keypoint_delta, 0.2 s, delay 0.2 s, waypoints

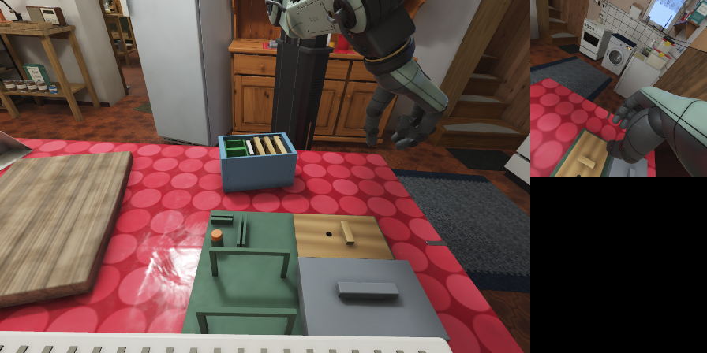R 252 214 429, 1 99 16, 100 -1 0, 34, tips 20 29 148, 30 83 150, 8 83 150, -14 48 80. Base. Camera 539, 3 60 80, 100 -5 0

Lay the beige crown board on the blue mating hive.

R500544500496500500505499500t500500500i500501500m501500500r500500501 B500500499
